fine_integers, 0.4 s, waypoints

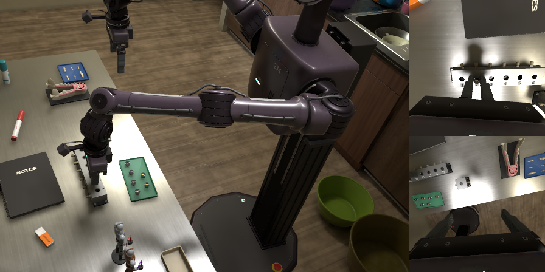R 535 -261 265, 0 0 -100, 0 -100 0, 110. L 657 30 47, 6 -2 -100, 2 -100 2, 15. Camera 746 836 1002, -34 -65 -68, -93 33 15
53478,-26054,26475,-31399,-19,32,11000,65741,2989,4721,31165,335,989,1477

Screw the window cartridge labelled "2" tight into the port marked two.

53473,-26045,26478,-31409,-15,18,11000,65713,2967,4732,31087,-3093,1096,0
